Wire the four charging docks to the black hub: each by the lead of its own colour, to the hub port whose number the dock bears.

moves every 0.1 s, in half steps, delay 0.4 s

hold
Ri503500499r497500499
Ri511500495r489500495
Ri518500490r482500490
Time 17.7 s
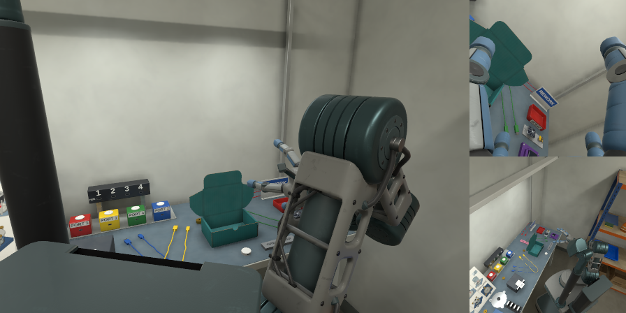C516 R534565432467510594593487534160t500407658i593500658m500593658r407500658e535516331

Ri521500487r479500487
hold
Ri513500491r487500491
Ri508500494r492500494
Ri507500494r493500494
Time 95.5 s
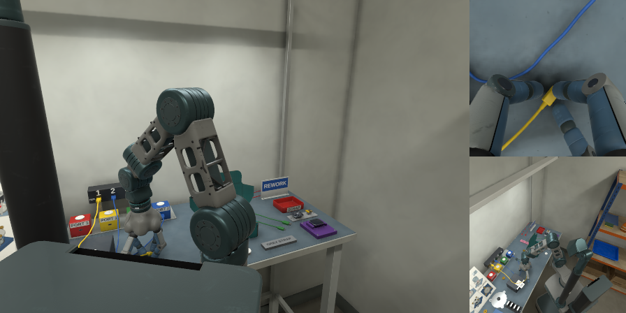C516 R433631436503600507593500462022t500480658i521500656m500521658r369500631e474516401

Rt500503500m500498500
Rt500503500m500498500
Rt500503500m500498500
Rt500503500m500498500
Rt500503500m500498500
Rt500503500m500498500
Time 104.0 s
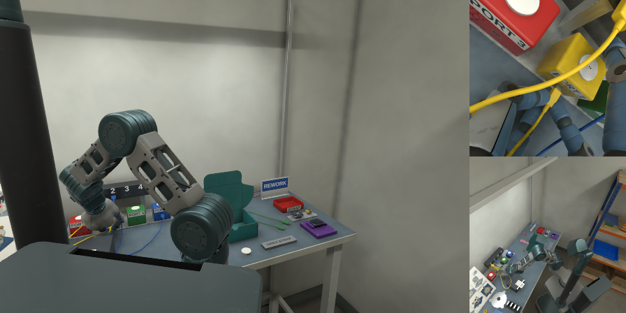C516 R389628467490580559594489531005t500491656i594500658m500515659r476500657e441529402

R495498518
hold
hold
hold
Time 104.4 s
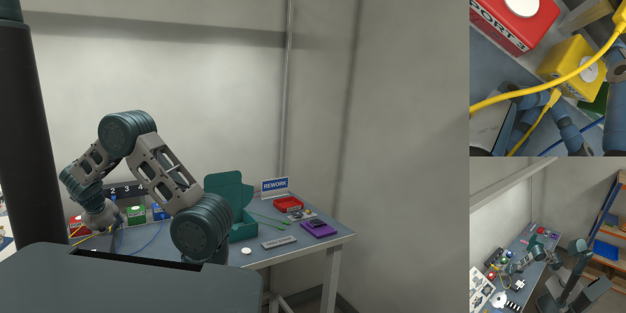C516 R389628467490581558594489532005t500491656i594500658m500515659r475500657e441529403

R498498509
R499498511
R497496511
hold
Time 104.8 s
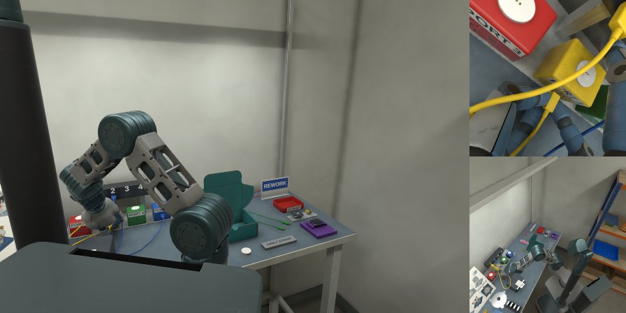C516 R388628469490580558594489532005t500491656i594500658m500515659r475500657e441530403

R500494513500500508500
R500494513498500513500
R500498513498500513500
hold
R497502511503500497500
R497504511507500488500
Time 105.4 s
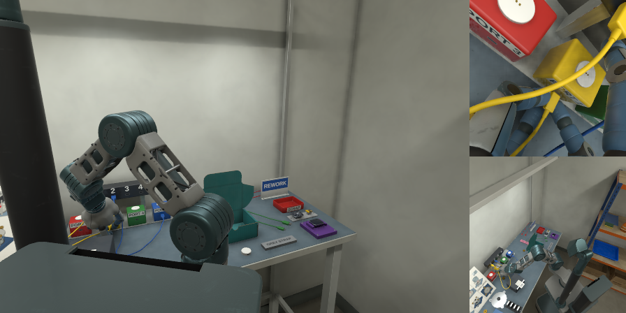C516 R388627469487581558594492532005t500491656i594500658m500515659r475500657e443529404

R495504510509502483500
R495502510509502483500
R497498509507500490500
R497496511503500497500
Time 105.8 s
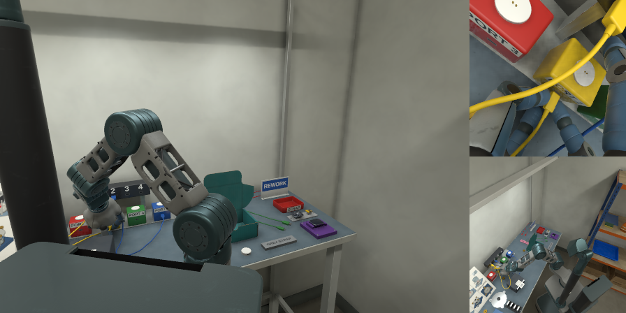C516 R388628469485581557594494532005t500491656i594500658m500515659r475500657e443529404

R500494513498500509500
R500492513494500516500
R500492513493500519500
R500494513494500516500
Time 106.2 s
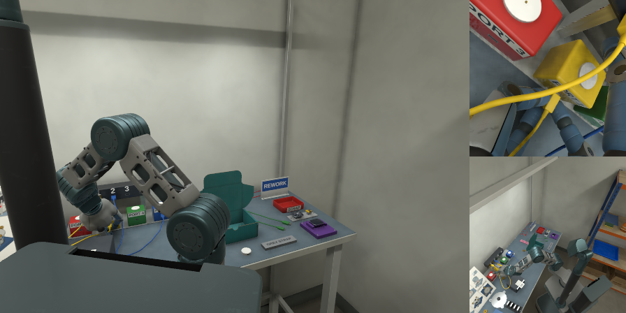C516 R388628469495579561593482532005t500491656i594500658m500515659r475500657e437531402

R500498513498500513500
R498500513
R497502511503502497500
R495504512507502488500
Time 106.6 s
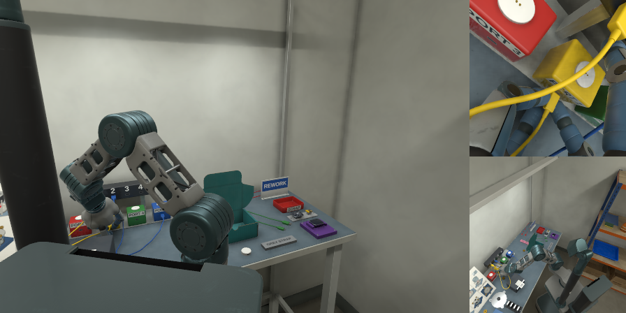C516 R388627469487581557594492532005t500491656i594500658m500515659r475500657e443529404

R495504512509500483500
R497502509510500485500
R498498509503500497500
R499494511497500509500
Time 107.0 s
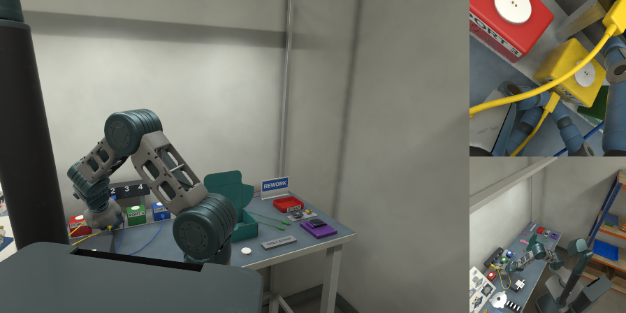C516 R388628469487581557594493532005t500491656i594500658m500515659r475500657e441530404

R499494511497500511500
hold
R499498511501502502500
hold
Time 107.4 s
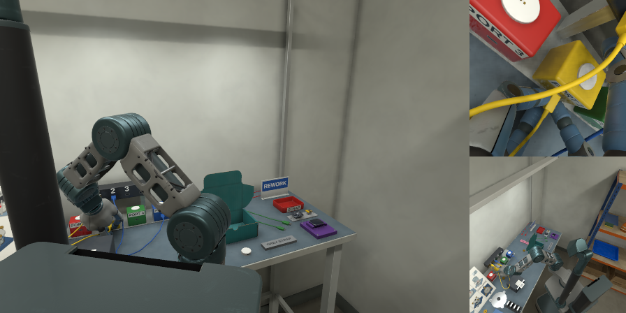C516 R388628469492580560594486532005t500491656i594500658m500515659r475500657e439530403

hold
R498498513
R496498516
hold
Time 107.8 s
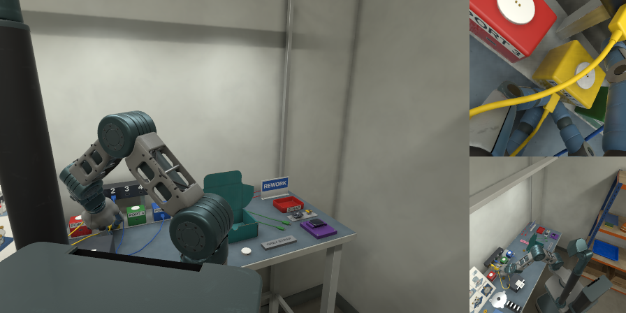C516 R388628469489580559594489532005t500491656i594500658m500515659r475500657e440530403

hold
hold
R500498508
R503498503
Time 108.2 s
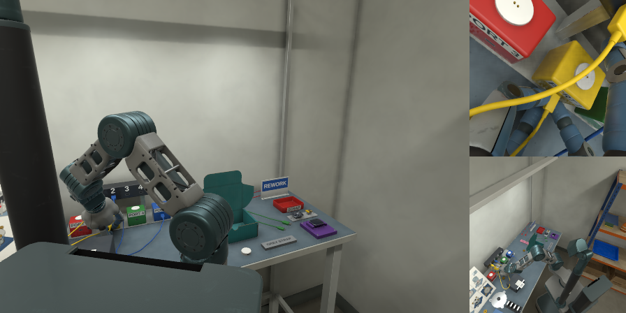C516 R388628470490580558594489532005t500491656i594500658m500515659r475500657e440530404

R504498499
R505498496
R505498496
hold
hold
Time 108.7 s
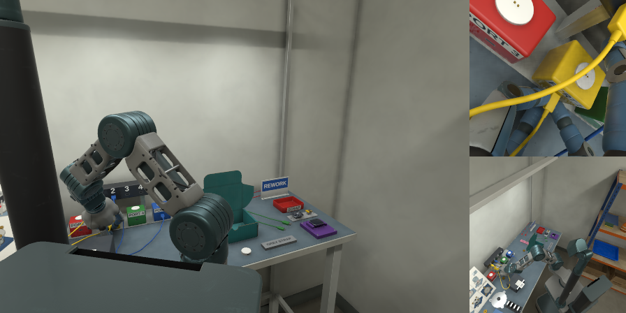C516 R388628469489580559594490532005t500491656i594500658m500515659r475500657e441530403

Rt500500496m500482488r500500501
Rt500487497m500509499
R503498497t500487497
Rt500487496m500509499
Rt500494502m500511501
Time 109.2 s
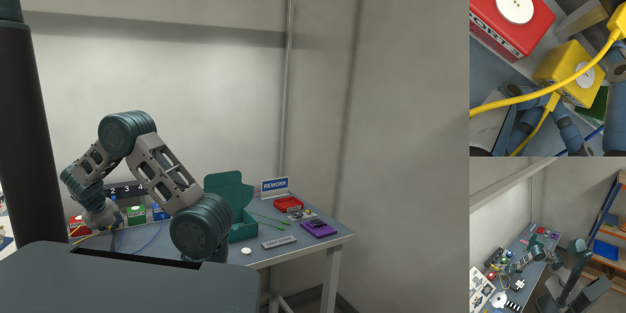C516 R388628469489580559594490532005t500491656i594500658m500515659r475500657e441530403

Rt500501504m500505501
Rt500505505m500503501
hold
hold
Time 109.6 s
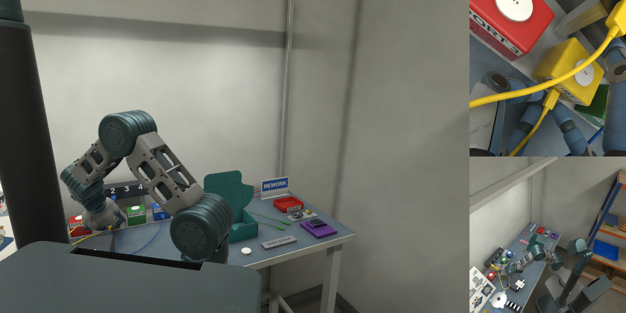C516 R389627469489580559594490531027t500476652i594500658m500522657r475500658e441529403

hold
hold
R508496483
R513490467
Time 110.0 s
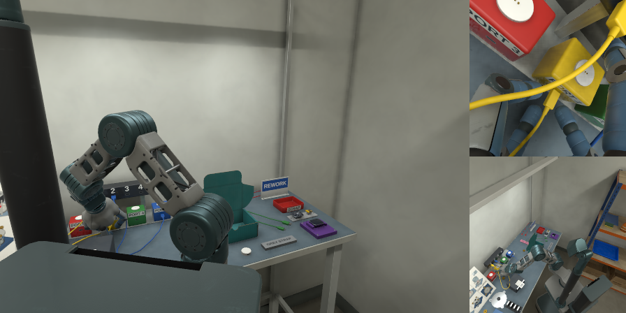C516 R389627469489580559594489531028t500480657i594500658m500526658r475500658e441529403

R515472460
R515454464
R526440476
R540432486500500500500
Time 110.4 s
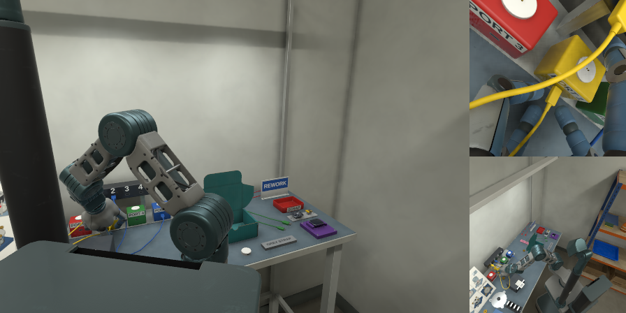C516 R389627466489580559594489531027t500480657i594500658m500526658r475500658e441529402

R548424486499494502500
R550420479500488506500
R548418471501482512500
R543422469500480515500
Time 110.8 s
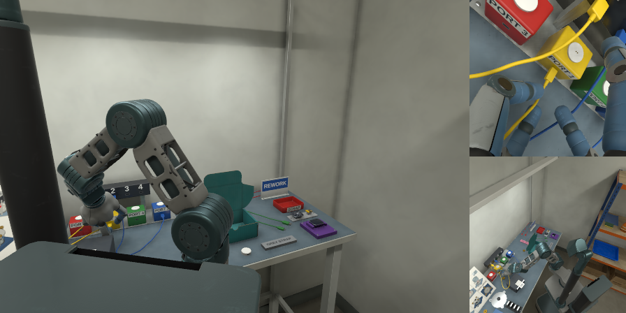C516 R395615460489580559594490532027t500480657i594500658m500526658r475500658e452521396

R532440474501482510500
R520460482500488506500
R508480491499494504500
hold
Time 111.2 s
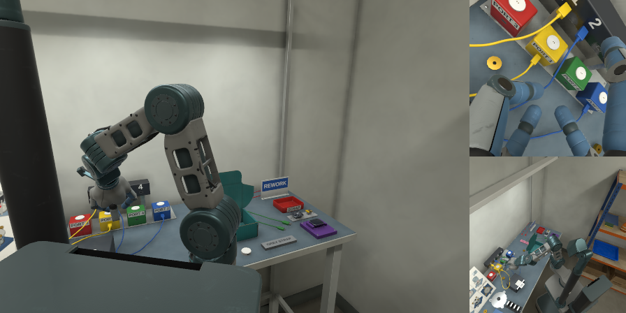C516 R404599455477578558591496541027t500480657i594500658m500526658r475500658e470514392

hold
hold
R508490491
R520478482499498498500
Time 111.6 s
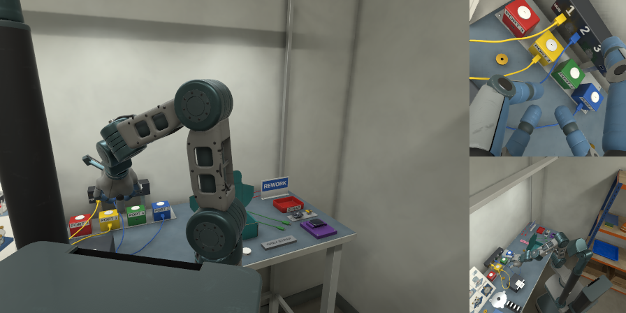C516 R408592451469577556588500548027t500480657i594500658m500526658r475500658e486512389

R533466471499494498500
R543456462498494499500
R550448456498494499500
R553444453498492499500
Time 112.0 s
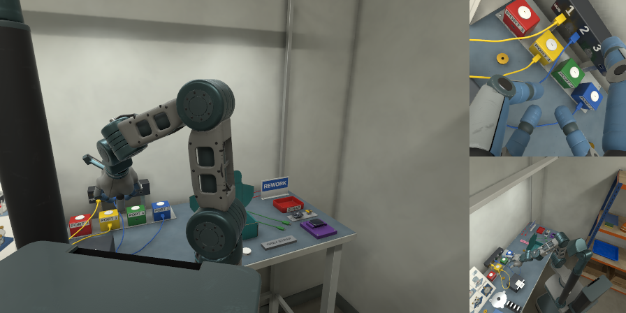C516 R408591450469577556588500548027t500480657i594500658m500526658r475500658e487512388

R555442453498492499500
R555442453498494499500
R546450457497494497500
R537458464497494497500
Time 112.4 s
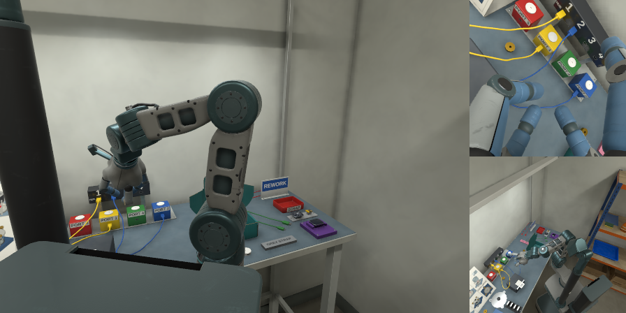C516 R418581442467577554585500552027t500480657i594500658m500526658r475500658e501512385

R528470475e523502516
R518482484499498498500
R508492491
hold
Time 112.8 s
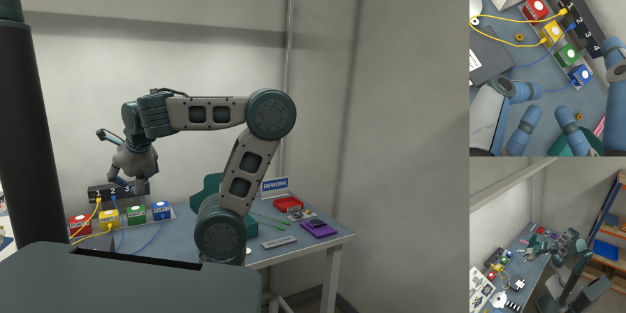C516 R428569432464578551582500557027t500480657i594500658m500526658r475500658e517516387

hold
hold
B500500498
B500500491
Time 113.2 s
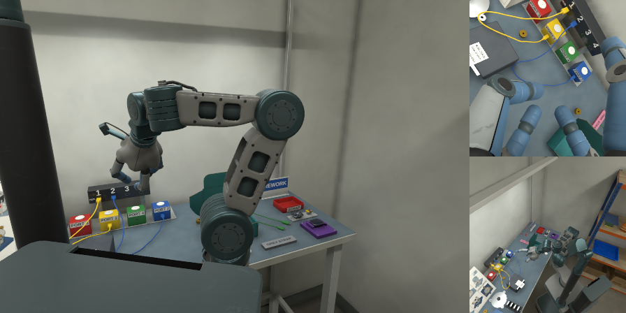C516 R432566429464579550581500558027t500480657i594500658m500526658r475500658e521517390

B500500480
B500500469
R503500501 B500500460
B500500451
B500500444
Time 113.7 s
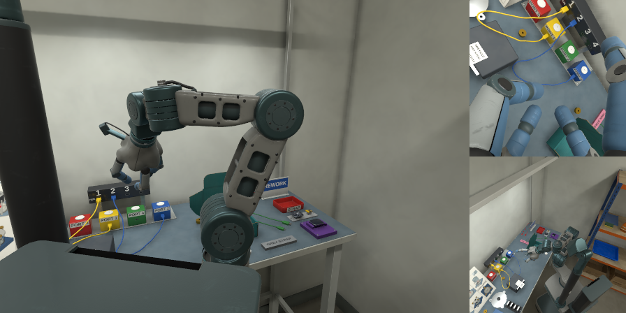C516 R433566430465579551582500557027t500480657i594500658m500526658r475500658e522517389

B500500437
B500500432
R502498499 B500500427
B500500424
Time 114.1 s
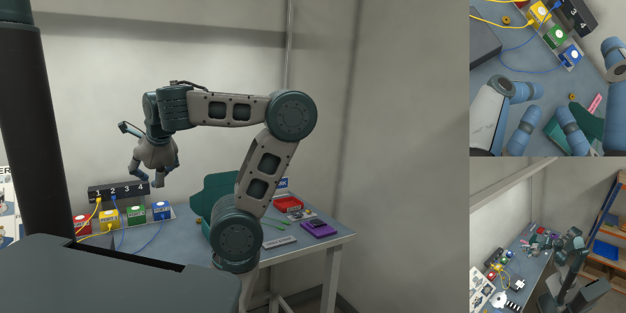C516 R444566435471579554588500548027t500480657i594500658m500526658r475500658e528517385

B500500421
R500500500 B500500420
B500500421
B500500423
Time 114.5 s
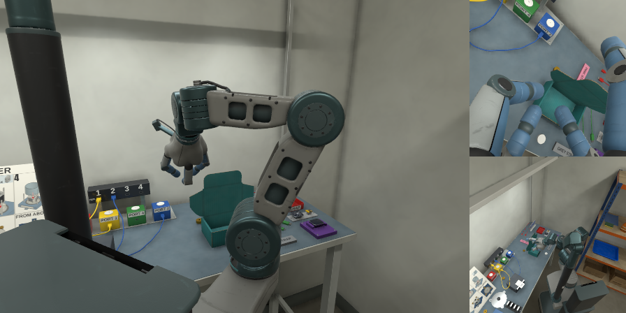C516 R467566441483579559596500529027t500480657i594500658m500526658r475500658e538517375

R500500500 B500500427
B500500431
B500500437
B500500444
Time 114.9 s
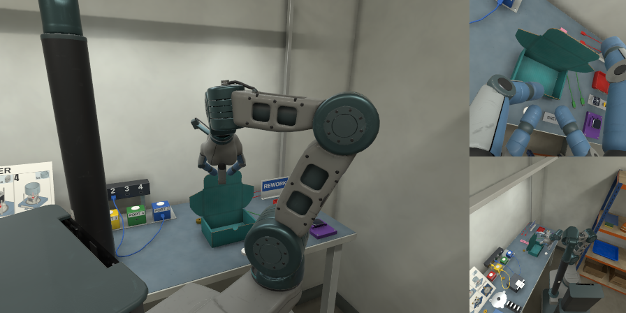C516 R497566442499579561600500502027t500480657i594500658m500526658r475500658e549517357

B500500452
B500500461
R499500502 B500500470
B500500480
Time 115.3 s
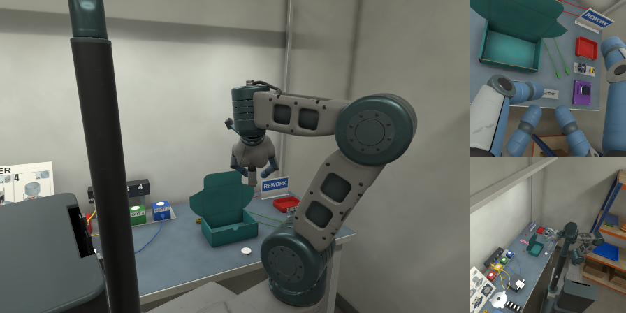C516 R517566438510579561599500484027t500480657i594500658m500526658r475500658e552517347

R497500501 B500500490
B503500498
B512500501
B523500501
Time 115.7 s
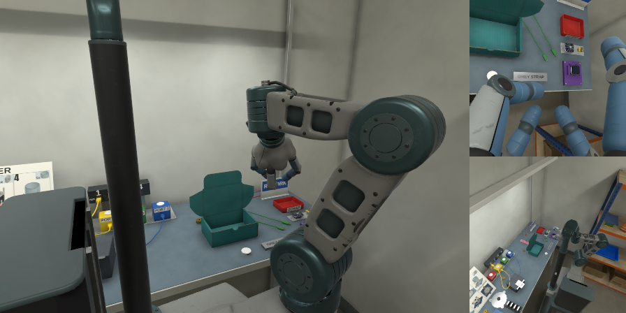C516 R531566433518579559596500471027t500480657i594500658m500526658r475500658e553517338

B534500500
B544500499
B552500499
B558500499
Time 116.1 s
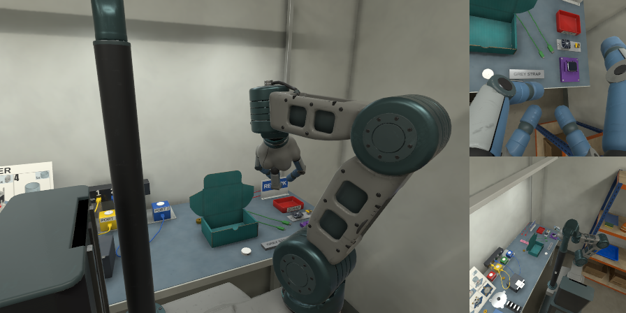C516 R535566434519579559595499470027t500480657i594500658m500526658r475500658e558517340

B562500499
B565500499
B564500500
B562500500
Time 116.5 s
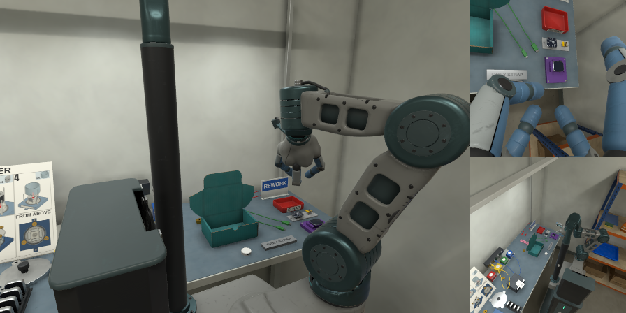C516 R554566442519579558595500469027t500480657i594500658m500526658r475500658e578517349

B557500500
B551500499
B543500499
B533500499
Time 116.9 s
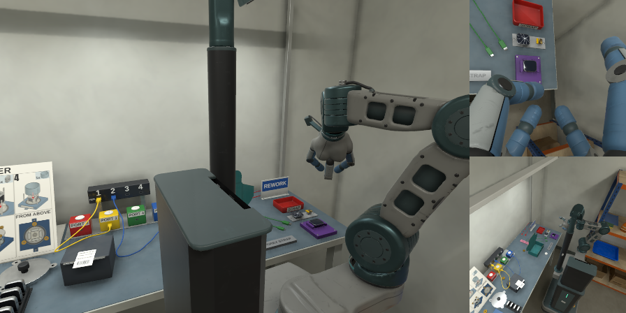C516 R576566453519579558595500469027t500480657i594500658m500526658r475500658e597517358

B522500500
B510500500
B502500502
B499500508
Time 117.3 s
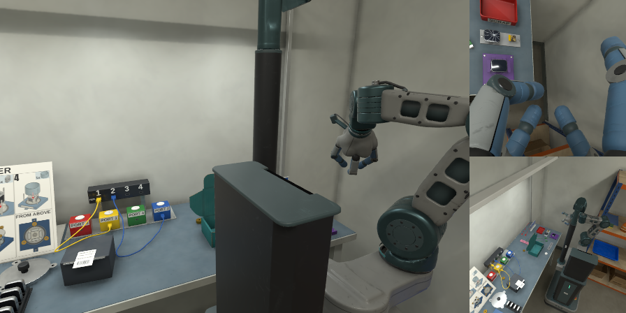C516 R599566464519579558595500469027t500480657i594500658m500526658r475500658e621517369

B500500515
B500500522
B500500528
R498500499 B500500535
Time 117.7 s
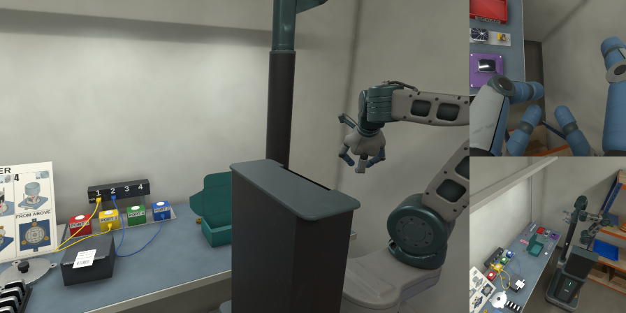C516 R602566465519579558595500469027t500480657i594500658m500526658r475500658e623517370

R497500501 B500500541
B500500546
B500500551
B500500556
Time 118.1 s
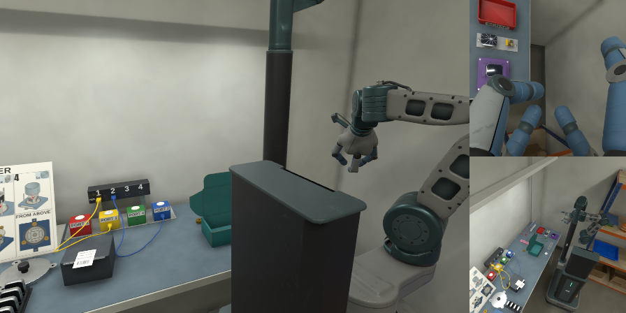C516 R596566468516579559597500475027t500480657i594500658m500526658r475500658e623517374

B500500561
B500500566
B500500570
B500500573
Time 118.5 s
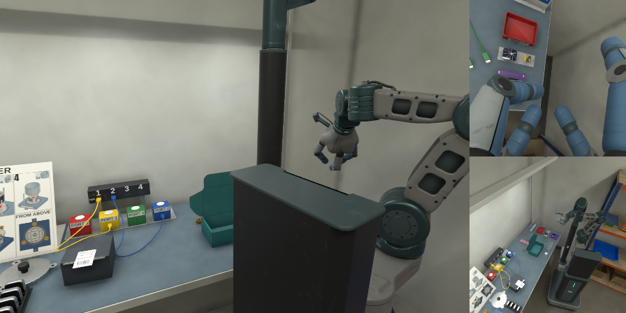C516 R581566473507579561599500489027t500480657i594500658m500526658r475500658e621517384

B500500576
B500500579
B500500582
R499500498 B500500583
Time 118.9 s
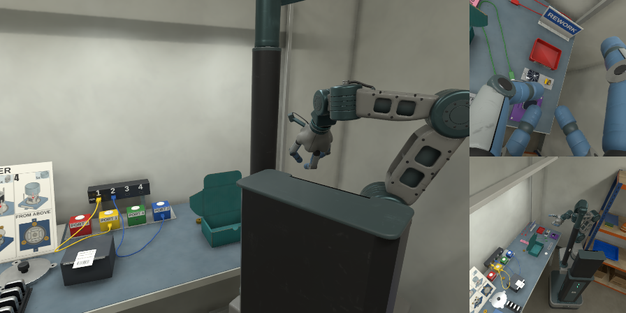C516 R556566476493579561599500511027t500480657i594500658m500526658r475500658e613517400

B500500584
B500500584
B500500584
B500500583
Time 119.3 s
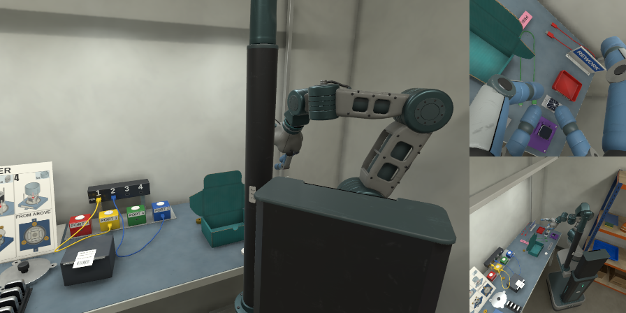C516 R529566473479579558594500535027t500480657i594500658m500526658r475500658e603517414

B500500582
B500500580
B500500578
B500500575
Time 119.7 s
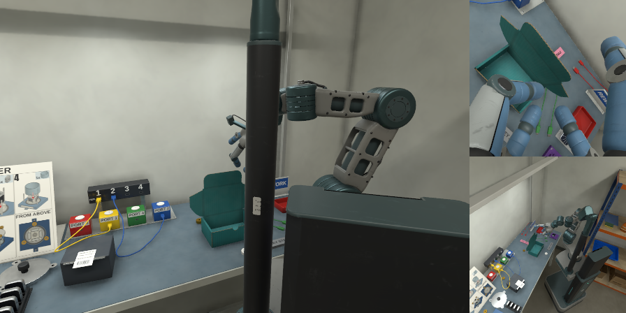C516 R502566463465579550582500558027t500480657i594500658m500526658r475500658e588516424

B500500572
B500500568
B500500563
B500500558
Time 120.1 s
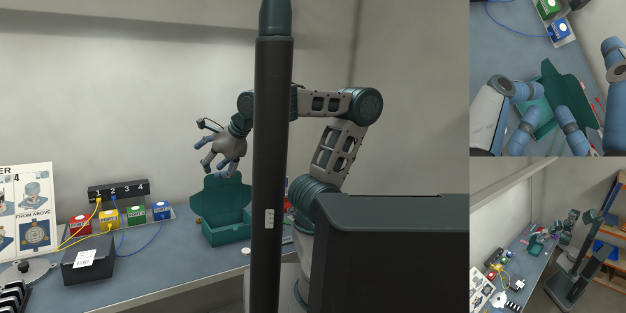C516 R482566449455579542567500574027t500480657i594500658m500526658r475500658e577516429

B500500553
R500500502 B500500548
B500500543
B500500537
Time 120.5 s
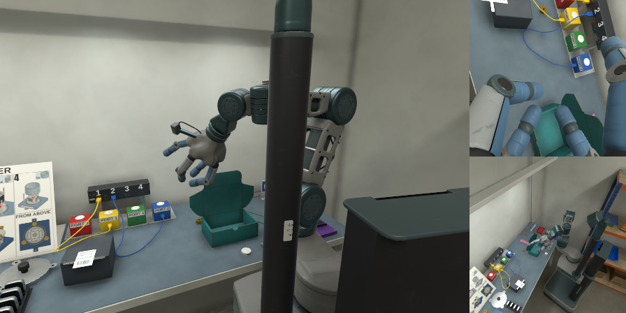C516 R466566432447579531550500586027t500480657i594500658m500526658r475500658e563516433

B500500530
R502500501 B500500523
B500500517
R501498503 B500500511
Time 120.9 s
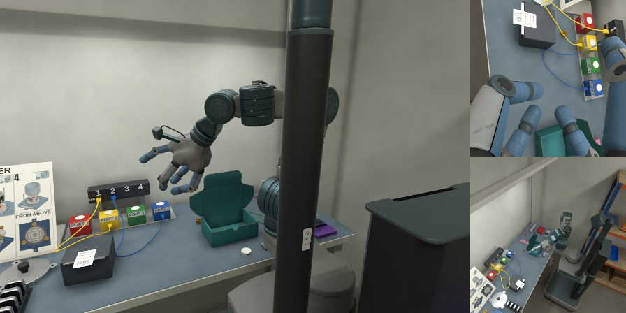C516 R457566418443579523537500593027t500480657i594500658m500526658r475500658e553516433

hold
hold
hold
Rt500498501i500500499m500496500r489500499 B500500500
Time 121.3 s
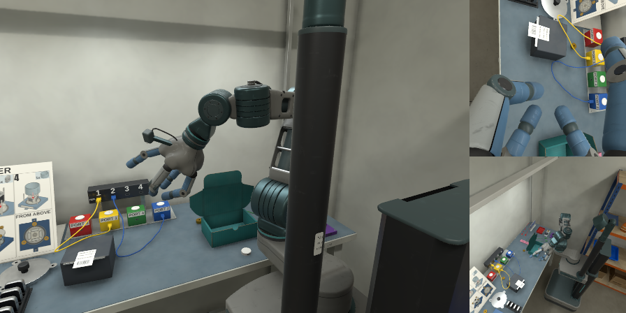C516 R453566410441579518529500596027t500480657i594500658m500526658r475500658e547517433

Ri481500506r479500504
Ri476500507r477500505
Rt500499500i476500506r477500503
Ri476500504r476500501
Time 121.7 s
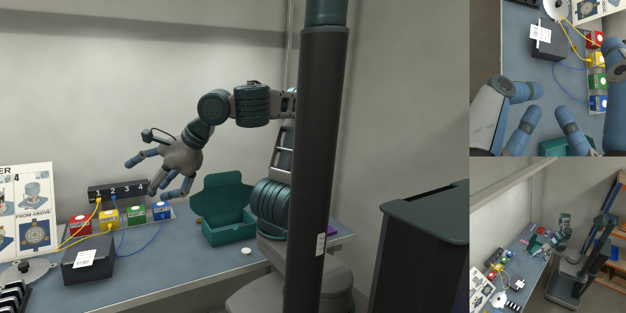C516 R453566410441579518529500596027t500480657i593500658m500526658r474500658e547517433

Ri476500502r476500499
Ri476500501r476500498
Ri478500499r476500496
Ri484500498r476500495
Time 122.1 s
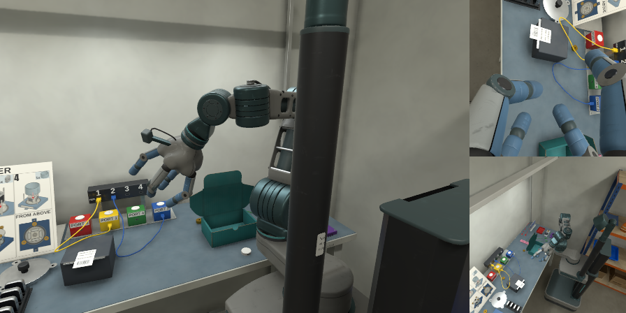C516 R453566410441579518529500596025t500478658i571500664m500523658r450500662e547517433

Ri488500497r477500493
Ri491500497r477500491
Ri492500497r478500489
R502500501i492500496r479500488
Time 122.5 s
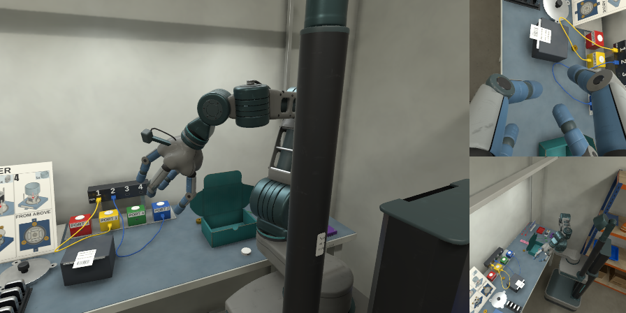C516 R453566410441579518529500596026t500478658i545500665m500523658r422500660e547517433

R510500508503496497500i493500496r484500490
R519500516508488495500i494500496r488500493
R536500529515480489500r492500495
R554502543521472485500r493500496
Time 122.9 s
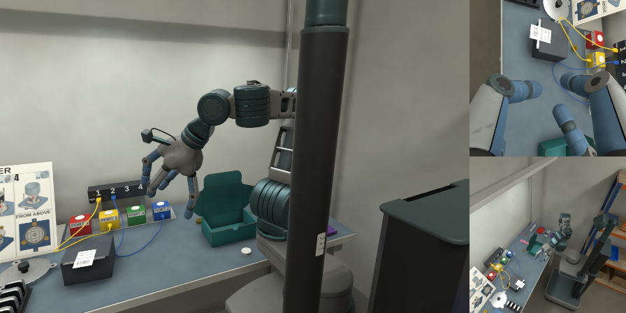C516 R453566410441579518529500596026t500478658i532500661m500523658r393500648e547517433

R569502555529464481500r493500495
R579502563535458477500r494500495
R582500564535456475500
R580500563535458475500
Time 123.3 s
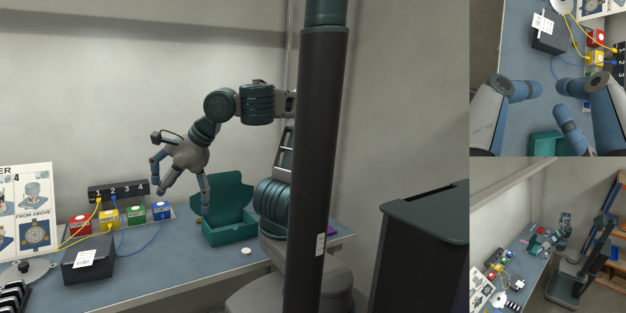C516 R460566416445581518514488598026t500478658i527500657m500522658r380500641e554518436

R580502565536458473500
R579504563537458471500
R579504563538456470500
R579502563536456469500e558498462
